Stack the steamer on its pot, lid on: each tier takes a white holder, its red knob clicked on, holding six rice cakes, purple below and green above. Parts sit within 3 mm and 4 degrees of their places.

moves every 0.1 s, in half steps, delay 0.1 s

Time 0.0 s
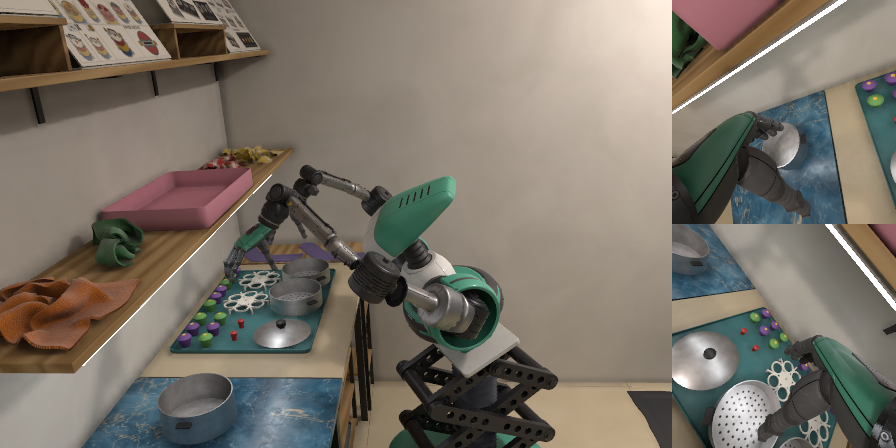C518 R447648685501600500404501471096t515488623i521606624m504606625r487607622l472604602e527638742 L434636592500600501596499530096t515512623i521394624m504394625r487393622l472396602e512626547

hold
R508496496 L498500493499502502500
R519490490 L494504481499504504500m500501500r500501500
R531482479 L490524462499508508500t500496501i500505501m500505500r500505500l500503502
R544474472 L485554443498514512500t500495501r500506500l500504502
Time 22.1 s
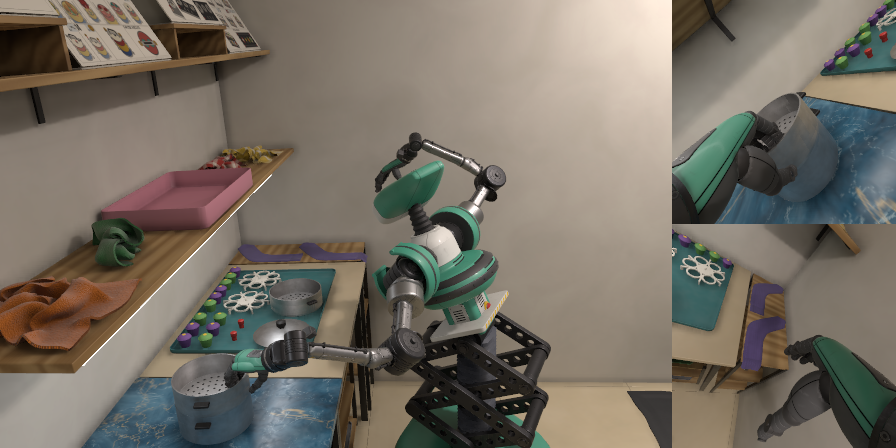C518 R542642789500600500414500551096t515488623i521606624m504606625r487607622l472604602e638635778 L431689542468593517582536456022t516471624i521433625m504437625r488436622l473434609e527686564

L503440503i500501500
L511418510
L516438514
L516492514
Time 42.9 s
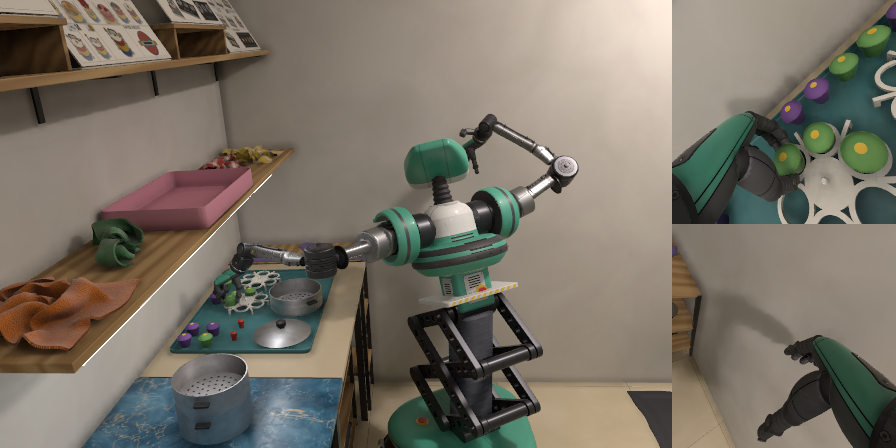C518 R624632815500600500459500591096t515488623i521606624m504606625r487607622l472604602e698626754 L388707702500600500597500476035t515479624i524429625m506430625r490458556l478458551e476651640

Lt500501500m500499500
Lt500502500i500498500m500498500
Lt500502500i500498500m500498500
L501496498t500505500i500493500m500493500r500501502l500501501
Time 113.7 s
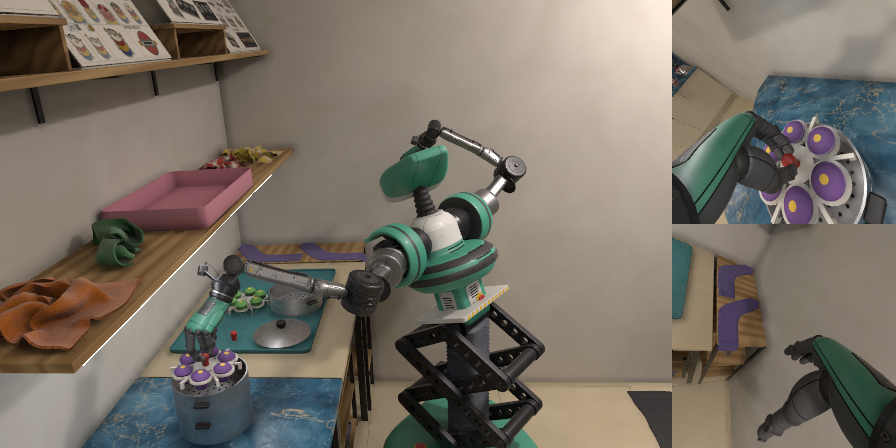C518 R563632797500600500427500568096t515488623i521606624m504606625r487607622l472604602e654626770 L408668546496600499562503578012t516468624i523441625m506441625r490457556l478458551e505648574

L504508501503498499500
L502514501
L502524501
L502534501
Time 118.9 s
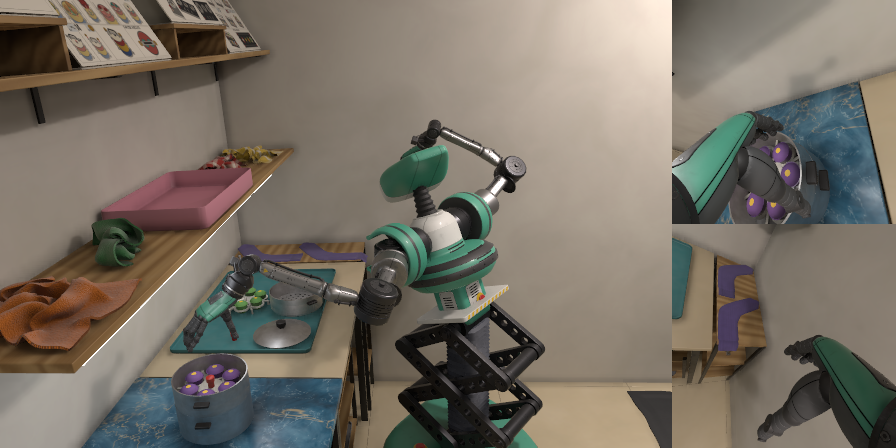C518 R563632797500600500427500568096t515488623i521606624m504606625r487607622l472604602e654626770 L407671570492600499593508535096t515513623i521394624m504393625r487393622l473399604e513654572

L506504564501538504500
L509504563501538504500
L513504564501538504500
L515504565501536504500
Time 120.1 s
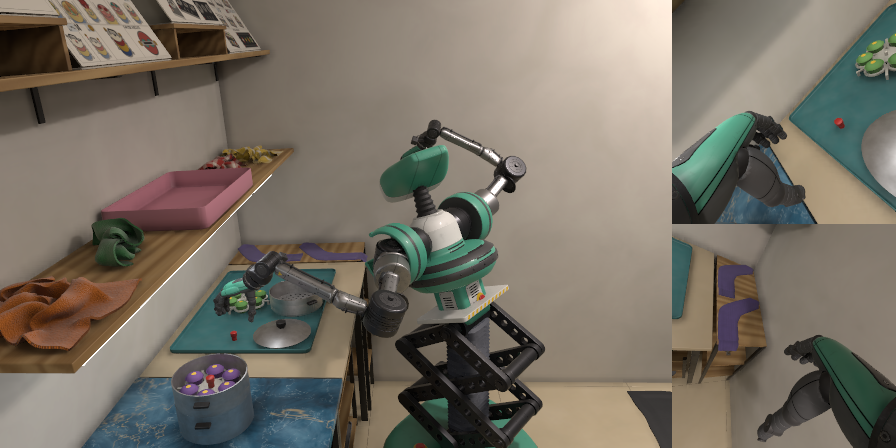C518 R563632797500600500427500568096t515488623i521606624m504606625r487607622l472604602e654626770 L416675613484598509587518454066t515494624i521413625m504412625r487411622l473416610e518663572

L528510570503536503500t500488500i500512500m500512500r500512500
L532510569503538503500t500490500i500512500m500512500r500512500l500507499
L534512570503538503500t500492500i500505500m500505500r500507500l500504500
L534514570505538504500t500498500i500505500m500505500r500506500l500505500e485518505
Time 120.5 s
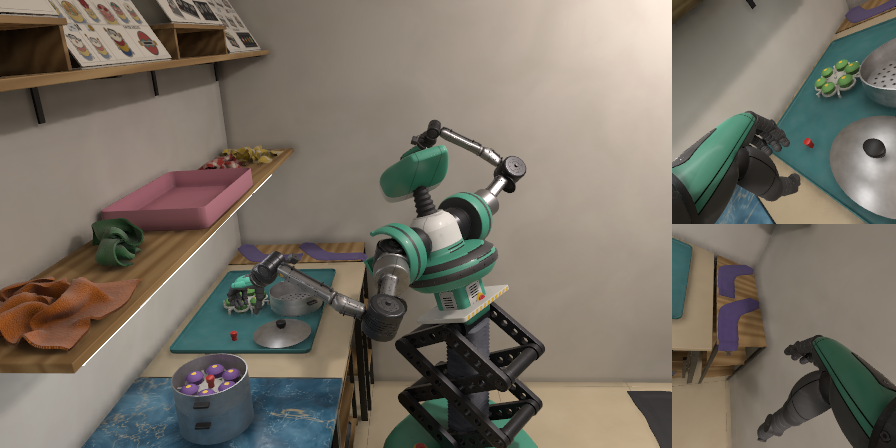C518 R563632797500600500427500568096t515488623i521606624m504606625r487607622l472604602e654626770 L423678628485598515570521432038t515480624i521428625m504427625r487426622l473424609e517666572

L533514572506538502500t500497500l500503500
L536514571504538501500m500501500
L538516571504538501500t501500500m500501500
L542514573506538502500t500498500i500502500m500501500
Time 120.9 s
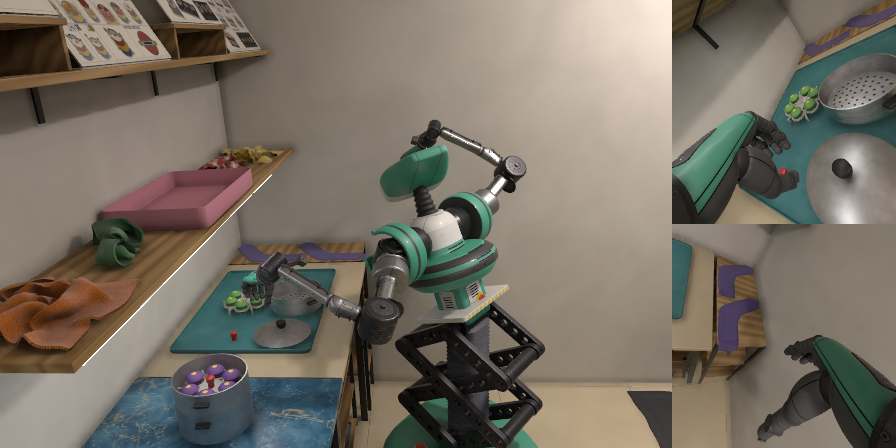C518 R563632797500600500427500568096t515488623i521606624m504606625r487607622l472604602e654626770 L430681644488597521548524416031t515477624i521431625m504430625r487430622l472428609e514668573

L544514573506536502500t500499500i501500500e475510510
L544516573504536501500i500499500
L545518574504538501500i500499500
L547518575504538499500
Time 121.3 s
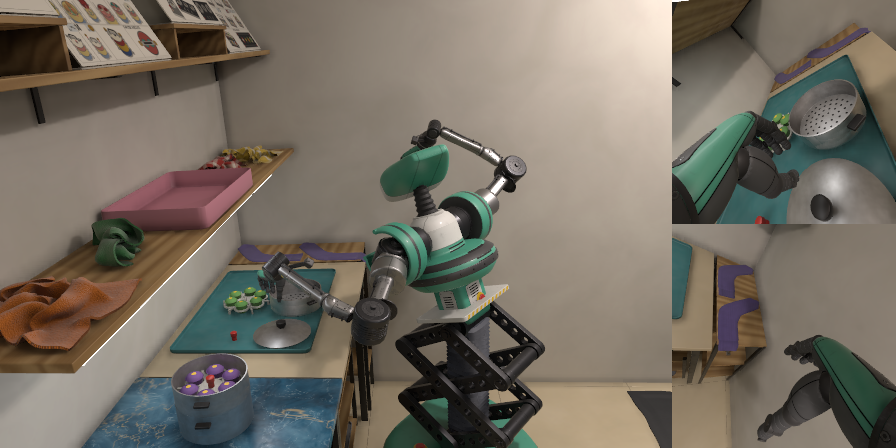C518 R563632797500600500427500568096t515488623i521606624m504606625r487607622l472604602e654626770 L438684658492596526526527407030t515476624i521431625m504431625r487430622l473428609e509669575

L547518575506536500500
L544518567506532500500e462500516
L532518548504524499500e472502511
L519516528502514501500
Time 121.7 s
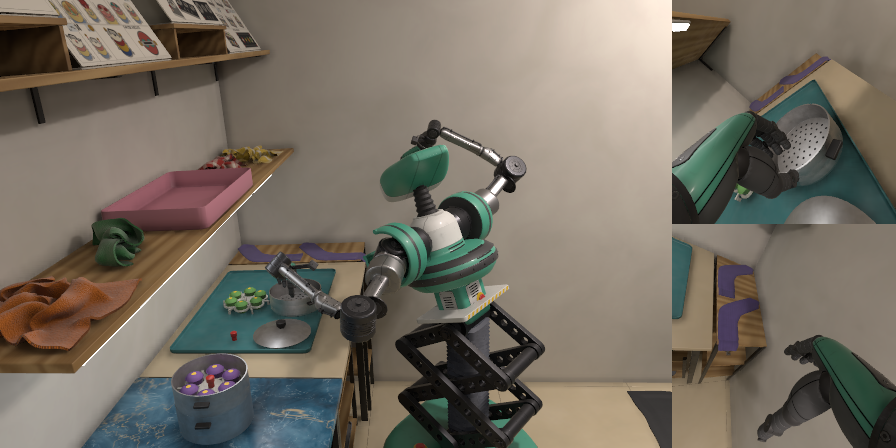C518 R563632797500600500427500568096t515488623i521606624m504606625r487607622l472604602e654626770 L449689675501595531498531405030t515476624i521431625m504431625r487430622l473428609e501668577

hold
hold
L500500500
hold
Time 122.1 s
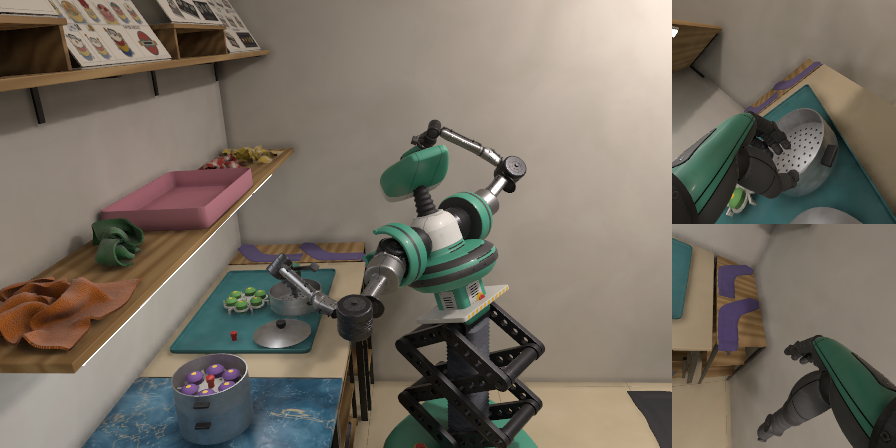C518 R563632797500600500427500568096t515488623i521606624m504606625r487607622l472604602e654626770 L451690678501595531495531405030t515476624i521431625m504431625r487430622l473428609e499668578

L500508500
L498524499
L498540499501500498500t500499500i500501500r500502500l500502500
L499548497t500494499i500503500m500501500
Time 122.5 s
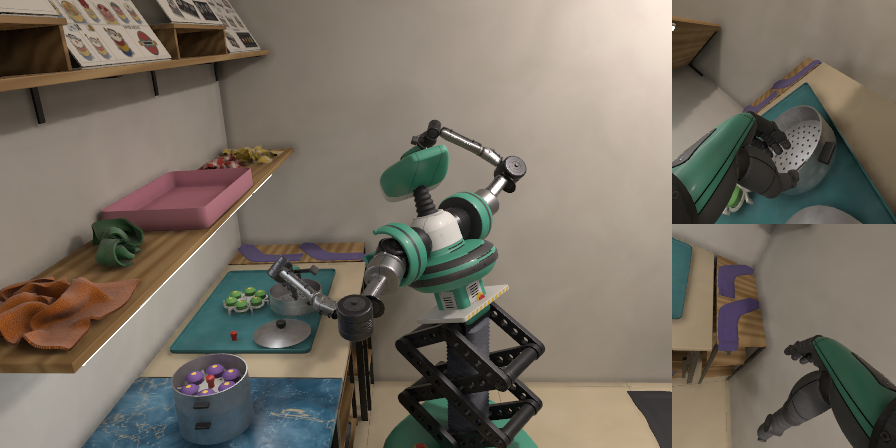C518 R563632797500600500427500568096t515488623i521606624m504606625r487607622l472604602e654626770 L451694678502595531495531405030t515476624i521431625m504431625r487430622l473428609e499667578

L499550496t500497500i500503500m500503500r500503500l500503500
L501546496t500494499i500503499m500502500
L501534498t500501500i500501500r500502500
L501520498t500497500i500504500m500505500r500506500l500505500
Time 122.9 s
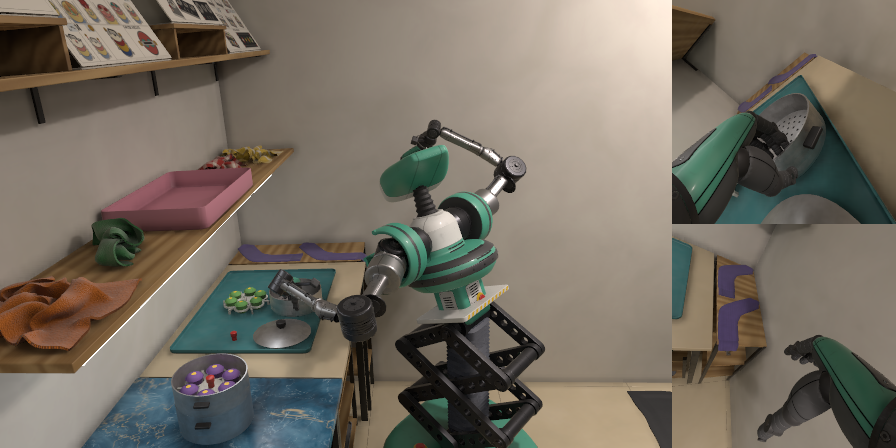C518 R563632797500600500427500568096t515488623i521606624m504606625r487607622l472604602e654626770 L451704677502595532495532405022t515471624i521435625m504433625r487433622l472431609e500668577

Ll500505500
Li500505500m500505500r500506500l500505500
Lt500497500i500505500m500505500r500506500l500505500
L500500500t500497500i500505500m500505500r500506500l500505500
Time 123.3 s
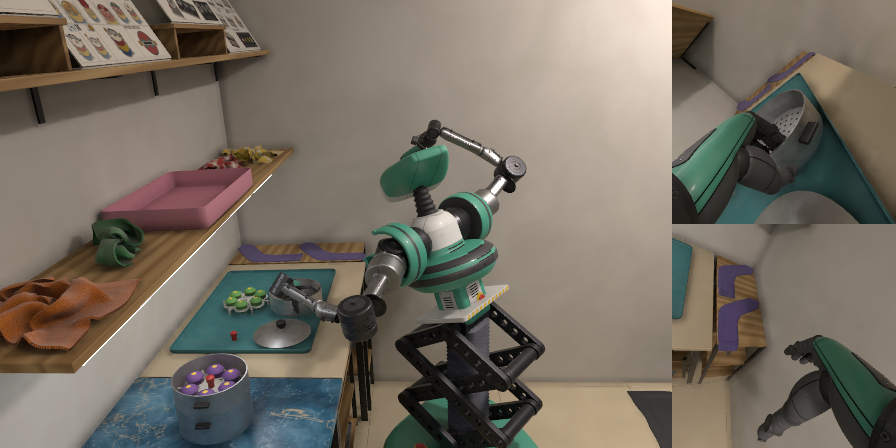C518 R563632797500600500427500568096t515488623i521606624m504606625r487607622l472604602e654626770 L451706677502595532495532405015t515469624i521439625m504438625r487440622l472437609e501668577

Lt500497500i500505500m500505500r500506500l500505500
Lt500497500i500505500m500505500r500506499l500505500
Lt500497500i500505500m500505500l500501500
Lt500496500i500505500m500505500
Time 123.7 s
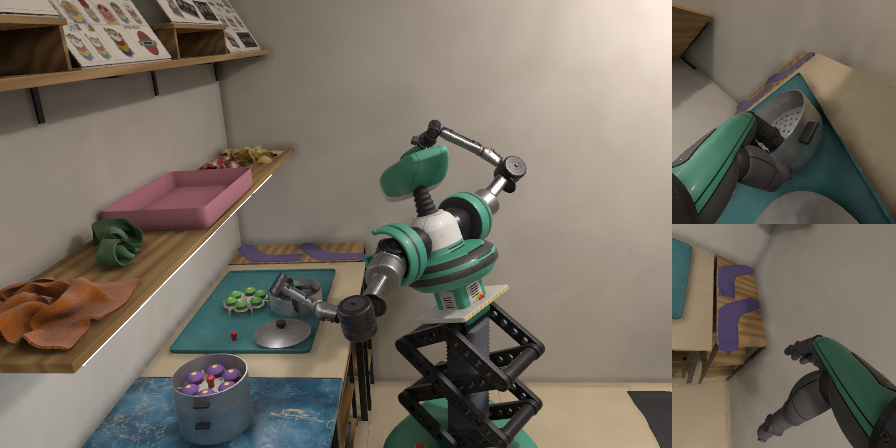C518 R563632797500600500427500568096t515488623i521606624m504606625r487607622l472604602e654626770 L451706677502595532495532405006t515465624i521445626m504445625r487447622l472442610e501668577

Li500502500m500504500
Lt500497499i500504498m500501499l500502500
Lt501485494i499511495m500503497r501502499
Lt503474488i499516493m500506496r501504499l501503499
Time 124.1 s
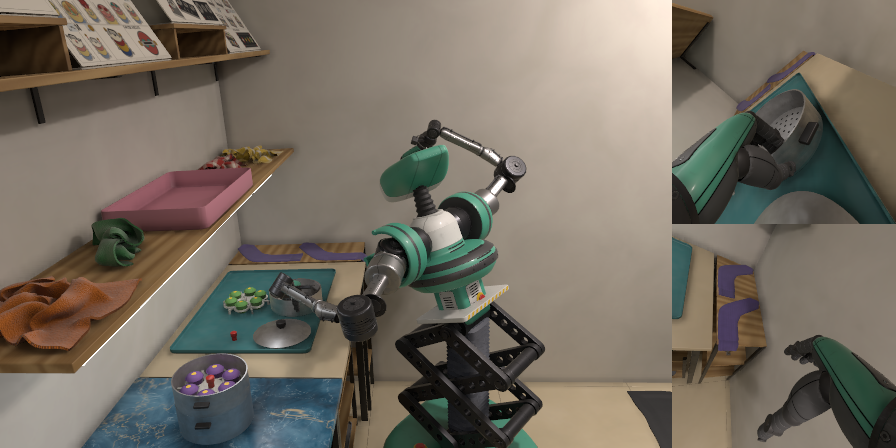C518 R563632797500600500427500568096t515488623i521606624m504606625r487607622l472604602e654626770 L451706677502595531495532405001t515463624i521447626m504448625r487448621l472442610e500668577

L500498500t503470485i499517492m500507496r501504498l501503499
L499482497t503472486i498517492l501503499
L498460495502496501500i499518492m501506497r501504498e506510500
L489444479502486501500t502473487r500503499l500502500
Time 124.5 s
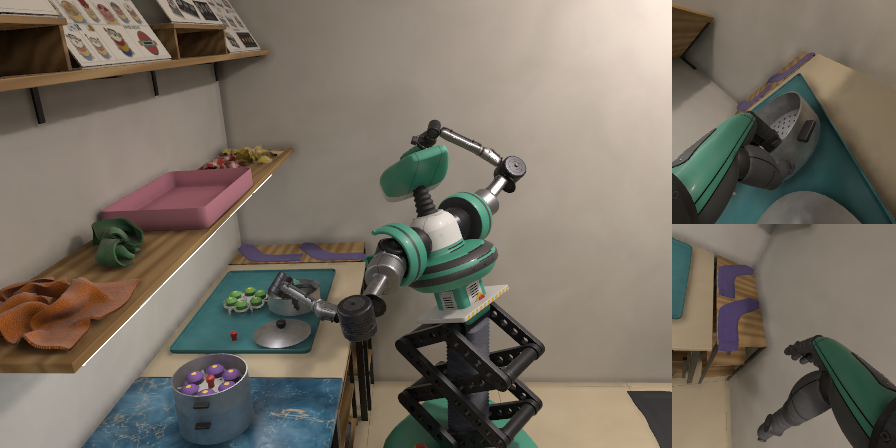C518 R563632797500600500427500568096t515488623i521606624m504606625r487607622l472604602e654626770 L450704677502595531495531405000t517461623i520447625m503450624r488450621l473444609e500667577

L476434459502476501500r500502499l499501500
L469442444500470500500
L468456437500466500500
L465464434502464501500
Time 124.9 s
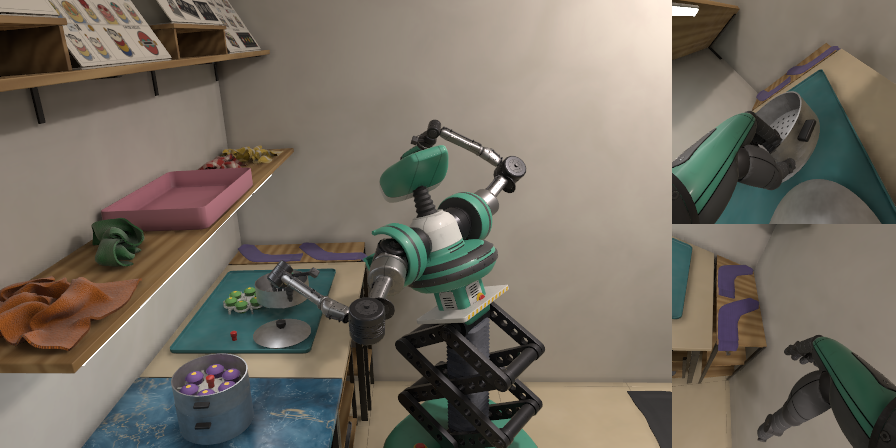C518 R563632797500600500427500568096t515488623i521606624m504606625r487607622l472604602e654626770 L445692668496595531512531406000t517461623i520447625m504450624r488450621l472444609e507669575

L464464436502464501500e541510492
L466464436502464501500e536510494
L466466436500462500500
L468470437500462500500
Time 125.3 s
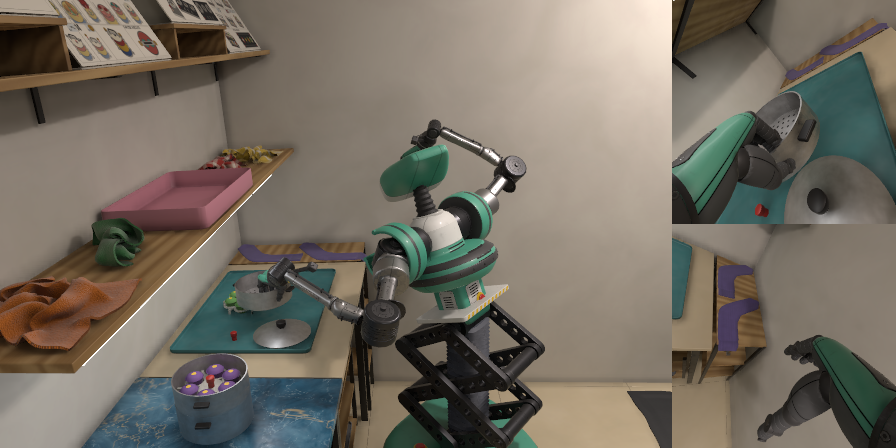C518 R563632797500600500427500568096t515488623i521606624m504606625r487607622l472604602e654626770 L437684653488595529538532413000t517460623i520447625m504450624r488450621l472444609e515670573

L469470438501464503500
L474472437499464502500t500474487i500519491l500502500
L476474438499464502500e527496497
L477476441501464503500e527496497
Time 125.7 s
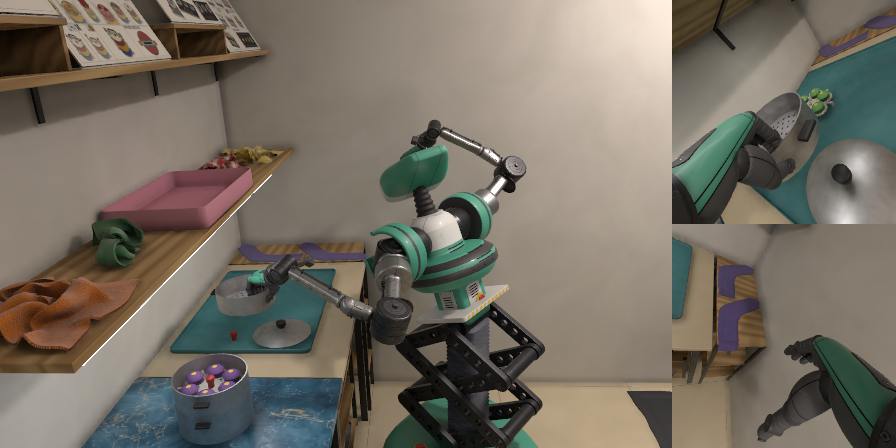C518 R563632797500600500427500568096t515488623i521606624m504606625r487607622l472604602e654626770 L431679640481595524560531426000t517461623i520447625m504450624r488450620l472445609e522668572

L477476441501464503500e524496498
L480476439499464502500
L481480440500464500500
L481476442501462503500
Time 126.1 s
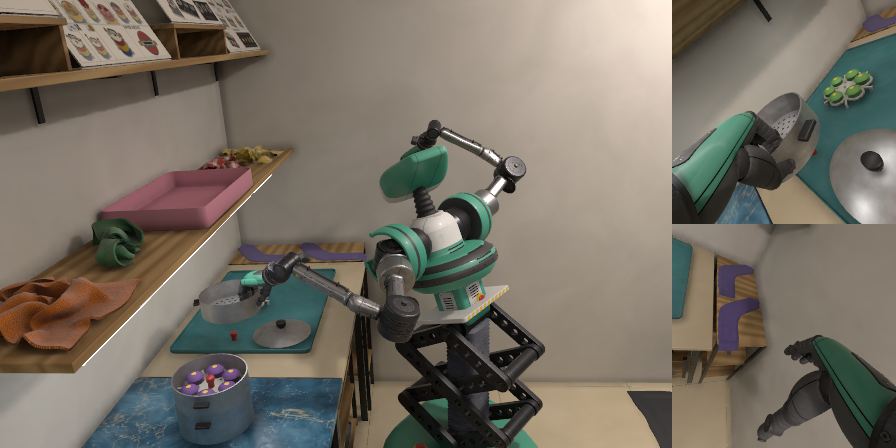C518 R563632797500600500427500568096t515488623i521606624m504606625r487607622l472604602e654626770 L426674626475595518577531445000t517461623i520447625m504450624r488450620l472445609e526667571

L481478442499462502500
L483478443499464502500e511486498
L485478441499464502500t499474487r500501500l500502499e511488498
L489478443499464502500e511486498
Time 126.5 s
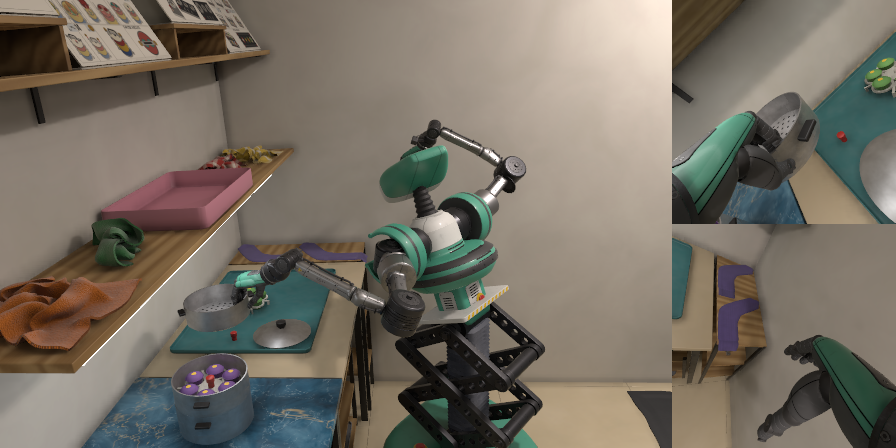C518 R563632797500600500427500568096t515488623i521606624m504606625r487607622l472604602e654626770 L422670613471595511589531468000t517461623i520447625m504450624r488450620l472445609e530663571

L491480443499464502500e509484499
L493482444499464502500e509484499
L495484445499462502500e509486499
L496488445499462502500
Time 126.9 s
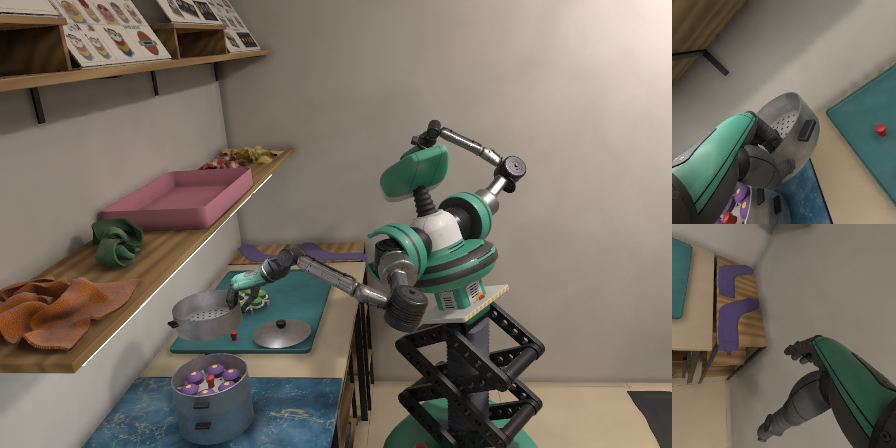C518 R563632797500600500427500568096t515488623i521606624m504606625r487607622l472604602e654626770 L420666601469595502595531493000t517461623i520447625m504450624r488450621l472446609e531659570

L498492446499464502500
L501494445497464501500
L503494446497464501500
L502496448499464502500t498474487r500502499
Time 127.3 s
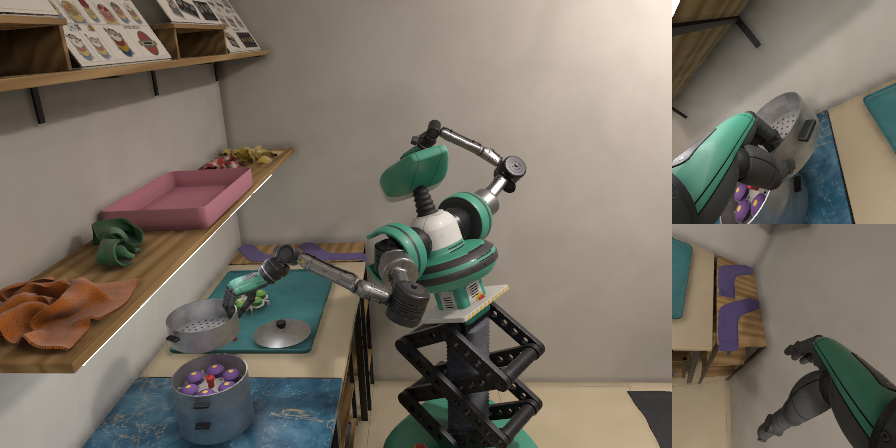C518 R563632797500600500427500568096t515488623i521606624m504606625r487607622l472604602e654626770 L420665589469595493593531519000t517461623i520447625m504450624r488450621l472446609e533656570

L502498448499462502500
L503498446498462499500
L503496446498464499500
L502498448497464501500e487492500
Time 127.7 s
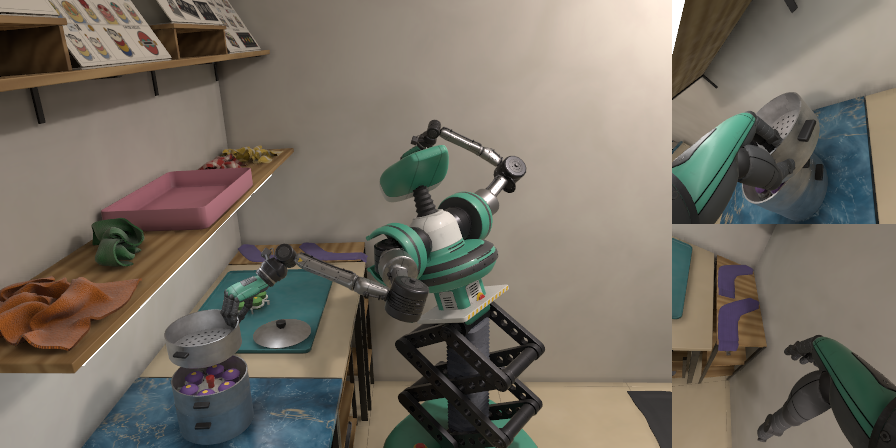C518 R563632797500600500427500568096t515488623i521606624m504606625r487607622l472604602e654626770 L420665577473595485584531544000t516461623i520447625m504450624r487450621l472446609e532653570

L502500448497464501500e485494501
L500512460497472501500
L501522475498482499500
L502518490498492499500
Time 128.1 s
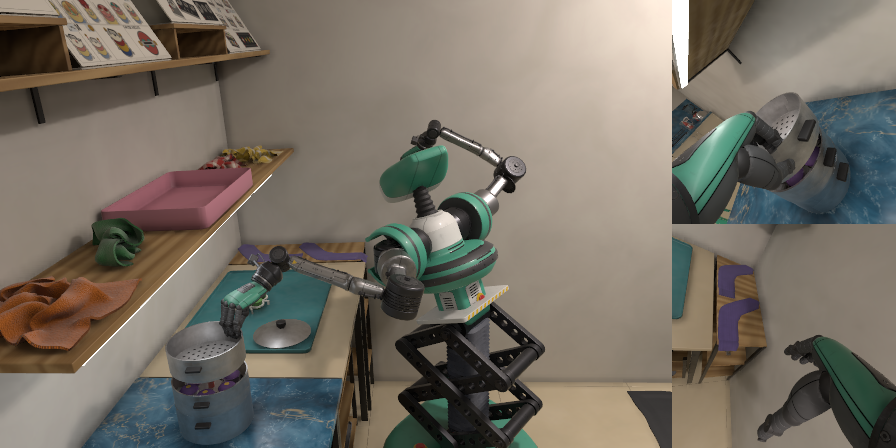C518 R563632797500600500427500568096t515488623i521606624m504606625r487607622l472604602e654626770 L421667567477595479572531562000t516461623i520447625m504450624r487451621l472446609e530651570

L501508496
hold
hold
L501506498497500503500t497474488m500505498r501501500
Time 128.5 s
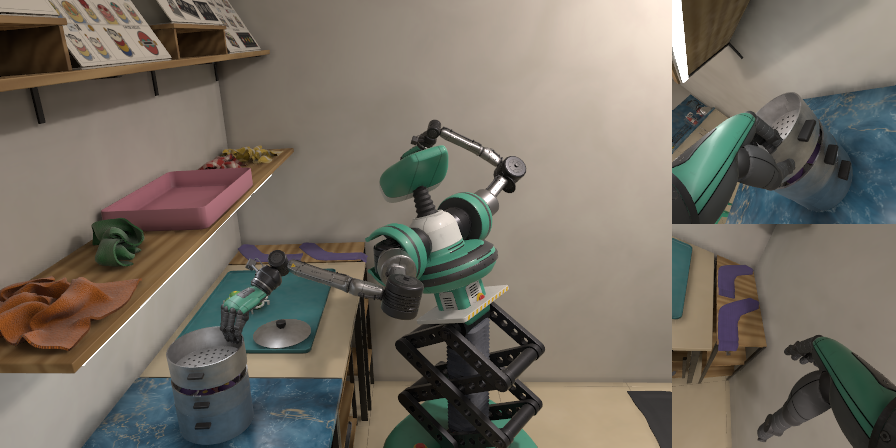C518 R563632797500600500427500568096t515488623i521606624m504606625r487607622l472604602e654626770 L421669566478595479571531564000t516461623i520447625m504450624r487451621l472446609e530651570

L499514497496500505500
L499514497496502505500
L501508498
L500508500
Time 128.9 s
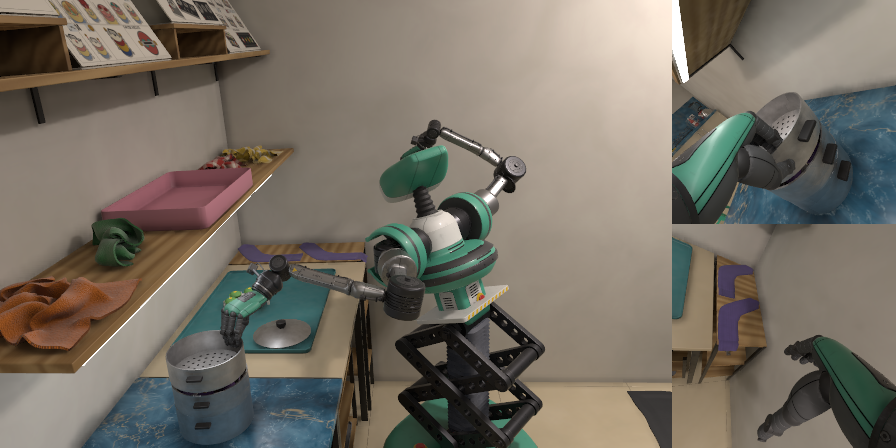C518 R563632797500600500427500568096t515488623i521606624m504606625r487607622l472604602e654626770 L420672565475594477570534562000t516461623i520447625m504450624r488450621l472446609e531652570

L500508500
L500508500500500500500
L502508501
hold
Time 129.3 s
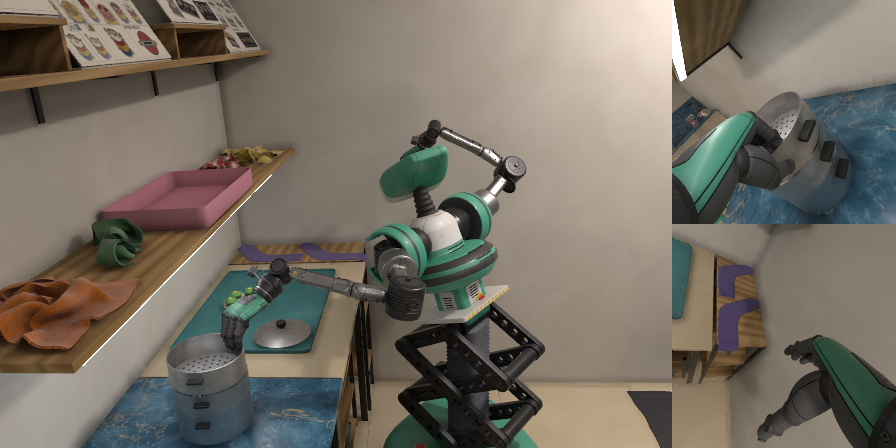C518 R563632797500600500427500568096t515488623i521606624m504606625r487607622l472604602e654626770 L420674565475594477570533563000t516461623i520447625m504450624r488450621l472446609e531652570

L500502500
hold
hold
L500494500
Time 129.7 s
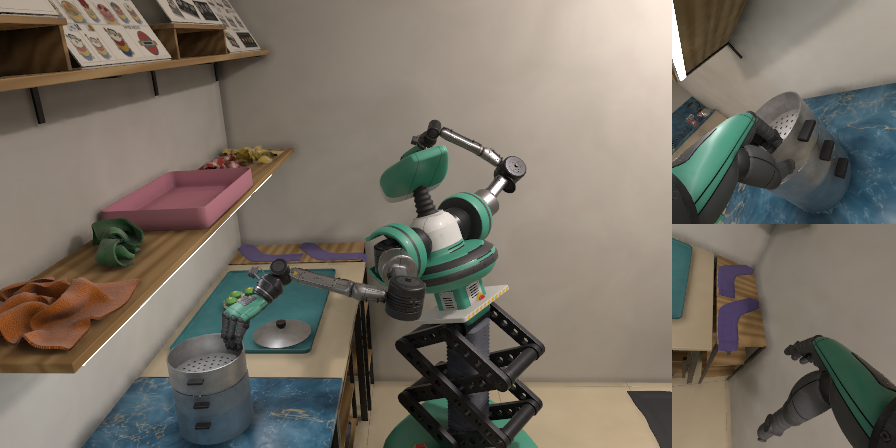C518 R563632797500600500427500568096t515488623i521606624m504606625r487607622l472604602e654626770 L420674565475594477570534563000t516461623i520447625m504450624r488450621l472446609e531652570

L500488500500500500500
L498486499503500499500
L500486500503500497500
L500494500
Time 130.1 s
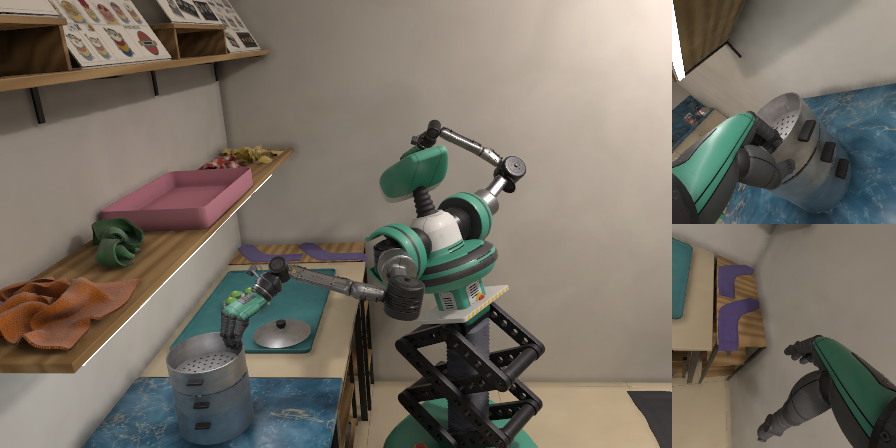C518 R563632797500600500427500568096t515488623i521606624m504606625r487607622l472604602e654626770 L420672565477595479571531563000t516461623i520447625m504450624r488450621l472446609e531652570

L500502500
L500508500
L500508500
L500508500500500500500t496474487l499501500
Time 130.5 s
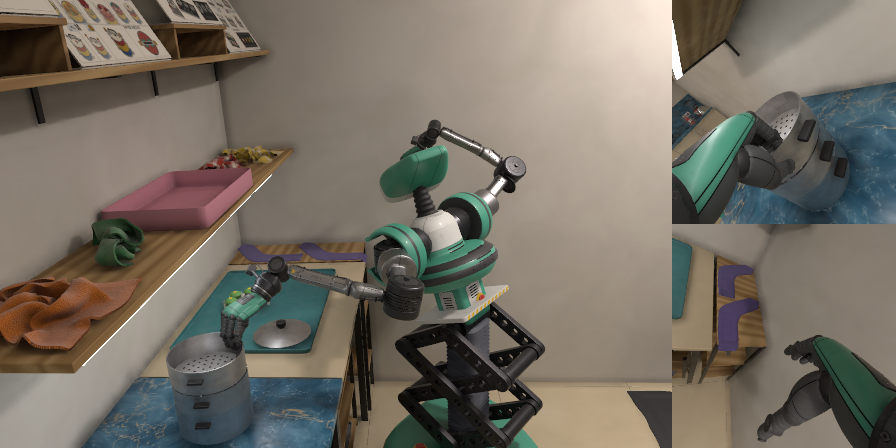C518 R563632797500600500427500568096t515488623i521606624m504606625r487607622l472604602e654626770 L420673565477595479571531563000t516461623i520447625m504450624r488450621l472446609e530652570

L500508500501500498500
L501506498
hold
hold
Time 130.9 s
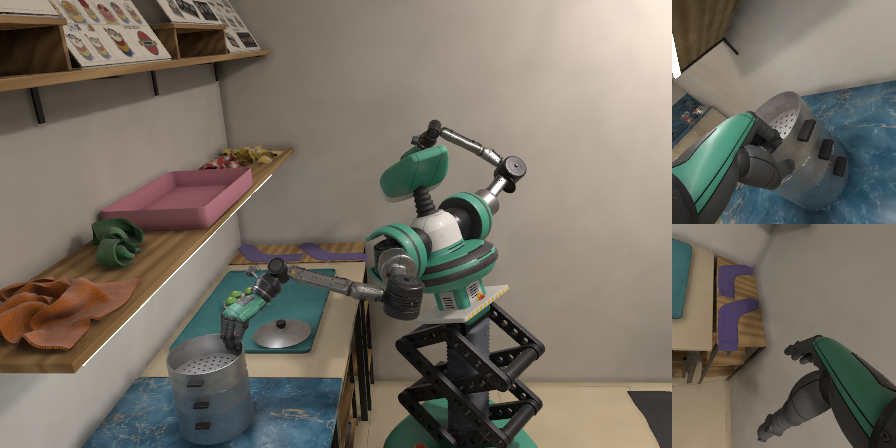C518 R563632797500600500427500568096t515488623i521606624m504606625r487607622l472604602e654626770 L420674565478595480571530563000t516461623i520447625m504450624r488450621l471446609e530652570

Lt497487495i500510496m500503499l500501500
Lt500501500i500501500m500501500r500501500l501500500
Li500499500m500499500r500499500l500499500
Lt500501500i500499500m500498500r500498500l500498500
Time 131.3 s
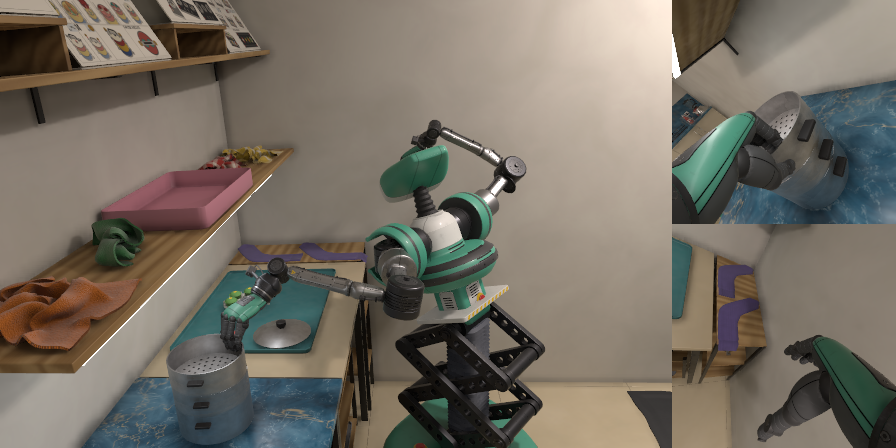C518 R563632797500600500427500568096t515488623i521606624m504606625r487607622l472604602e654626770 L420674565478595480571530563000t516462623i520446626m504450625r488450621l472446609e530652570

Lt499501500i500498500m500497500r500497500
Lt499502500i500498500m500497500r500496500l499497500
L500500500502500501500t499510500i500490499m500489500r500493499l500492500
L500496500t499515500i500488499m500488500r500489500l500488500
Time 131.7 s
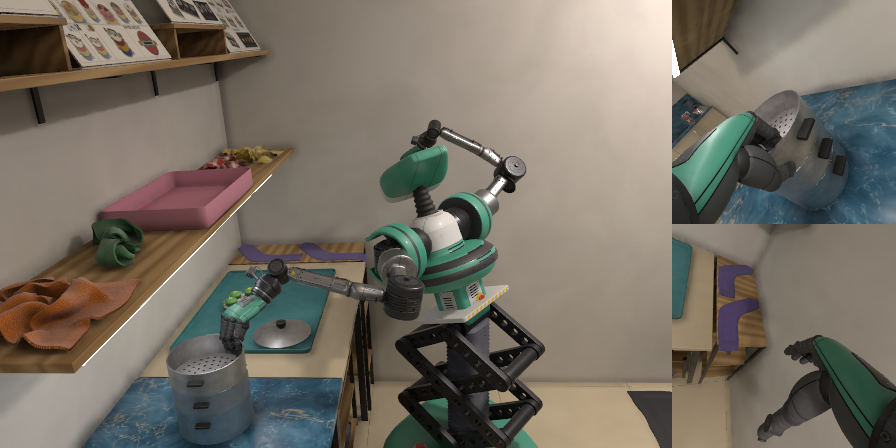C518 R563632797500600500427500568096t515488623i521606624m504606625r487607622l472604602e654626770 L420675565478595480571530563004t516464623i520443626m504446625r488447621l471443609e530652570

L500476500t499510501i501491500m500488501
L500456500t500503501r500490501l501493500
L500448500e487494500
L500452500t500498500e487496500
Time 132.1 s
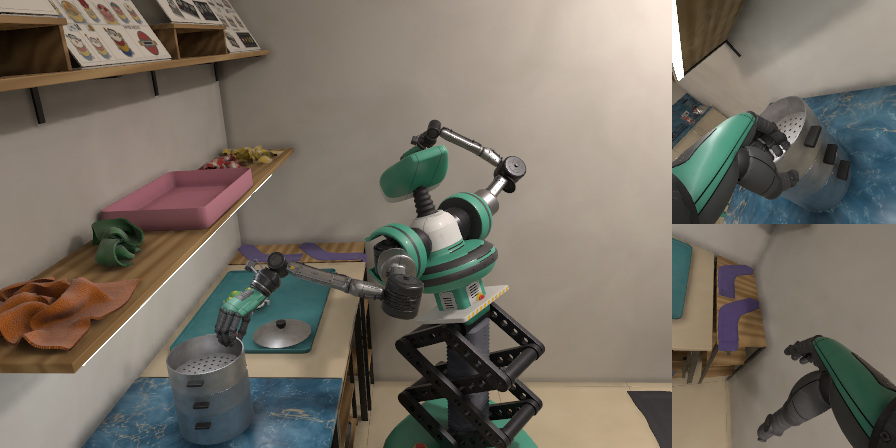C518 R563632797500600500427500568096t515488623i521606624m504606625r487607622l472604602e654626770 L420668565478596480571530564027t515475624i521433626m504433625r488434621l472431609e530651570

L500470500e489496500
hold
L500498500
hold
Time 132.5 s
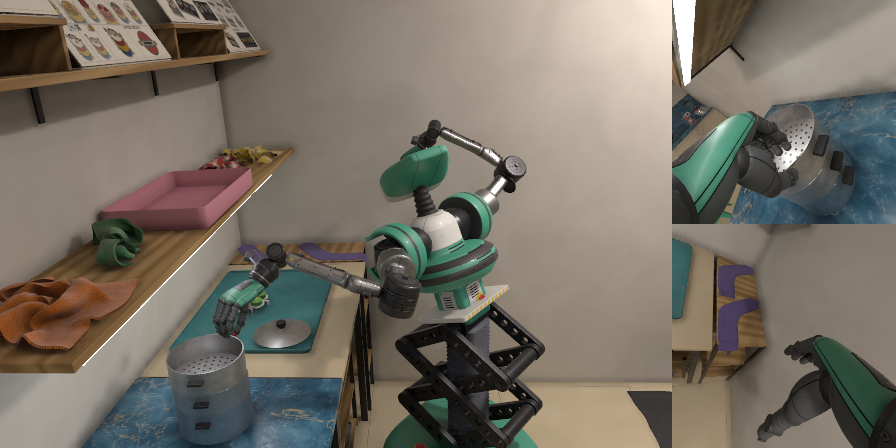C518 R563632797500600500427500568096t515488623i521606624m504606625r487607622l472604602e654626770 L420663565478596481571529564026t515474624i521433626m504433625r488432621l473430609e528650570

hold
hold
hold
L501500498
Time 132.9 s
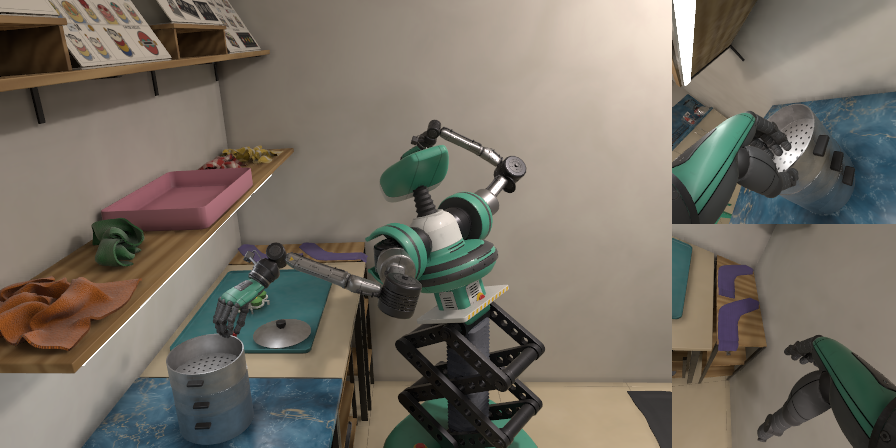C518 R563632797500600500427500568096t515488623i521606624m504606625r487607622l472604602e654626770 L420663565478596481571530564026t515474624i521433626m504433625r488432621l473430609e528650570

hold
hold
hold
Lt500501500i500498500
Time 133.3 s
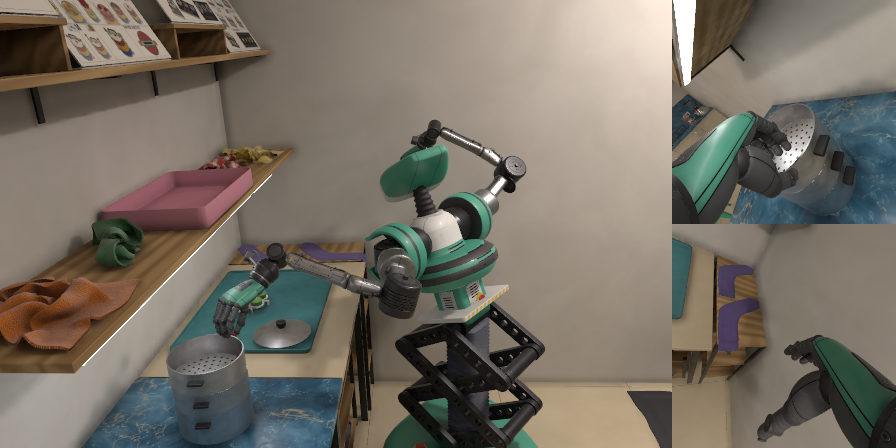C518 R563632797500600500427500568096t515488623i521606624m504606625r487607622l472604602e654626770 L420663565478596481571530564026t515474624i521433626m504433625r488432621l473430609e528650570

Lt500509502i501488502m500494501r500505498l500501500
Lt500522502i501478502m501481502r501521485l503514495
Lt500532499i502469499m502470501r502526467l506528480
Lt500528497i502473497m502473500r502520457l506529462
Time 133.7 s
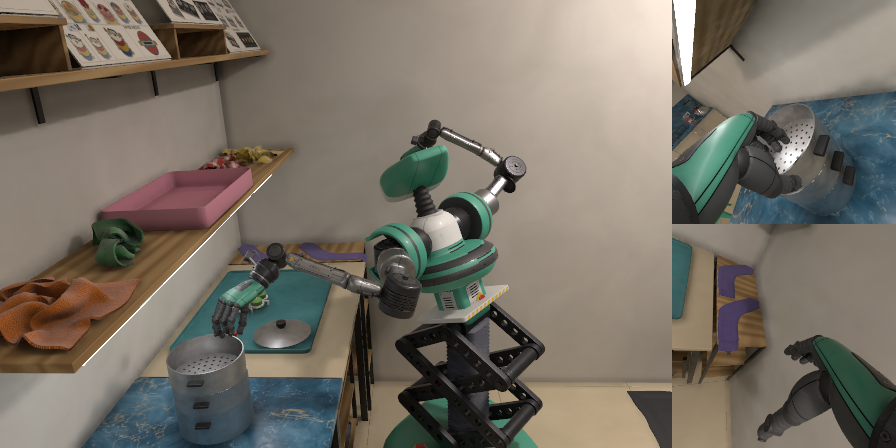C518 R563632797500600500427500568096t515488623i521606624m504606625r487607622l472604602e654626770 L420663565478596481571530564055t515488626i522416628m504420627r489447612l475439607e528650570

Lt500518497m502479498r501508466l502516461
Lm501489498r500502482
Ll500498488
Lr500500495l500499494
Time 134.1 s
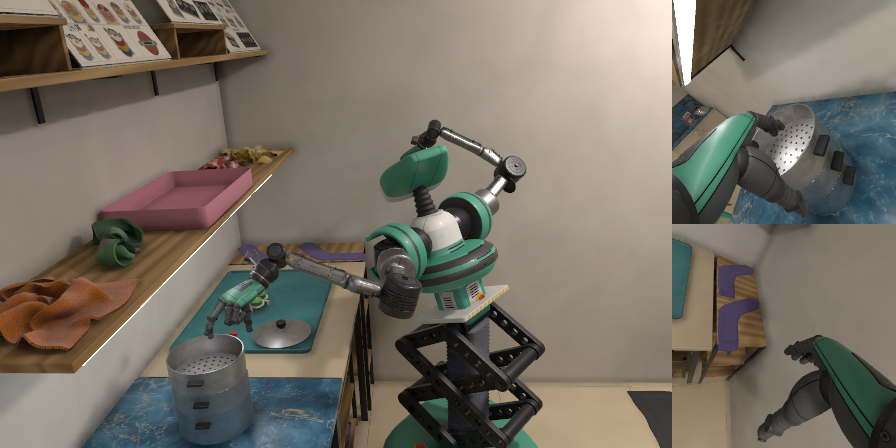C518 R563632797500600500427500568096t515488623i521606624m504606625r487607622l472604602e654626770 L420663565478596480571530564096t515512623i524394624m506394626r490461571l478462564e528650570

Lr500499495
L497492509501502498500
L493484525501506496500
L485492554504514495500
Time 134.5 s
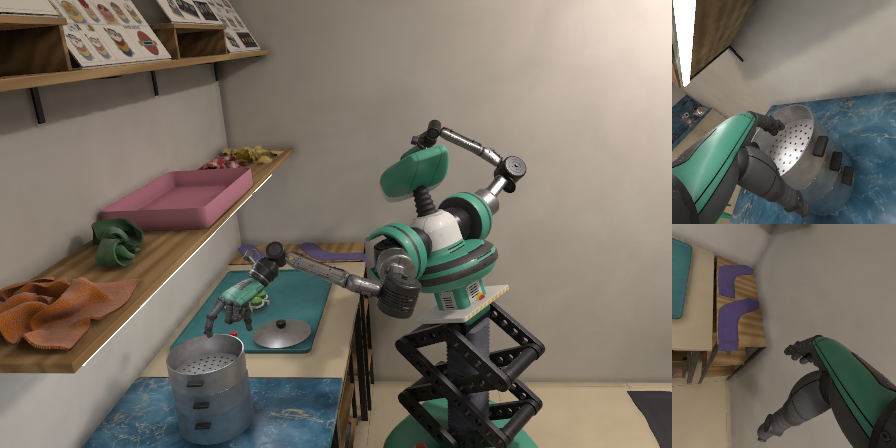C518 R563632797500600500427500568096t515488623i521606624m504606625r487607622l472604602e654626770 L420662566478596481572529563096t515512623i524394624m506394625r490460566l478461560e527650570

L479508582505522493500
L475522597505526491500
L473534603506528489500t500499501i500502501m500502500
L473544603506528489500t500497501i500504501e457508506
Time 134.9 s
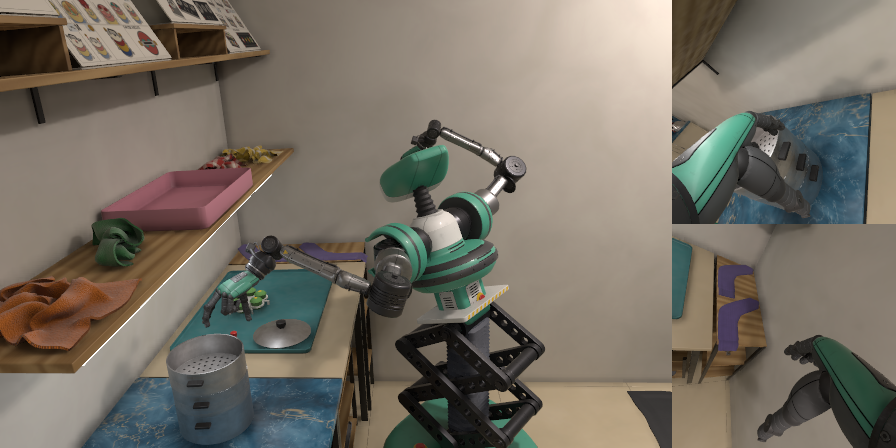C518 R563632797500600500427500568096t515488623i521606624m504606625r487607622l472604602e654626770 L415665584481597488583522551096t515512623i524394624m506394625r490460566l478461560e521649571

L476550602505528491500t500498501m500501500e457510508
L476552600505528491500t500493501i500508500m500506500e454504511
L476552600506528489500t500489500i500512500m500511500e451502512
L477554598504526489500t500488500i500512500m500512500e445502516
